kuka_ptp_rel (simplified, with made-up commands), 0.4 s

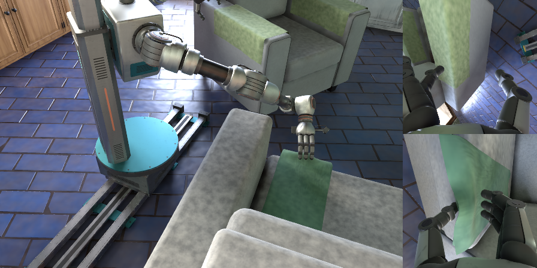R joints 69 34 -116 49 67 -94 157, 565 -620 452, -42 -70 -58, -43 -41 80, 41, tips 0 -29 144, 23 29 146, 0 29 146, -23 29 146. L joints 55 52 -44 135 51 -103 62, 578 301 754, 57 2 -82, -82 -1 -57, 100, tips 0 60 145, 23 -102 129, 0 -58 147, -23 -102 129. Torso joints 375. Base. Camera -278 -1344 1476, 33 67 -66, 90 -44 0

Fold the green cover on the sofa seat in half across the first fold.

R: PTP_REL {A1 0.44, A2 -0.61, A3 0.29, A4 -0.43, A5 0.07, A6 -0.72, A7 -0.35}
R: GRIP(32.4)
R: SET_thumb({thumb_x 0.0, thumb_y 3.8, thumb_z 0.7})
R: SET_index({index_x 0.0, index_y -5.1, index_z 0.7})
R: SET_middle({middle_x 0.0, middle_y -3.3, middle_z 0.1})
R: SET_ring({ring_x 0.0, ring_y -3.2, ring_z 0.1})
